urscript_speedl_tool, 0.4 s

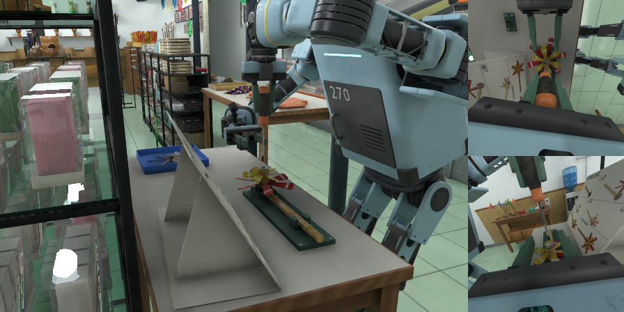R 54 281 1076, 32 0 -95, -95 -1 -32, 48. L 75 175 1024, -1 100 -1, 100 1 9, 29. Base. Camera 432, -1 29 96, 100 2 0

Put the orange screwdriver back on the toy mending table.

speedl(in_tool([0.047, 0.003, 0.004, 0.00, 0.00, 0.00]), a=5) # right
rq_move(145) # right
speedl(in_tool([0.003, -0.003, -0.015, 0.00, 0.00, 1.96]), a=5) # left
rq_move(255) # left
set_base([0.000, 0.000, 0.000])
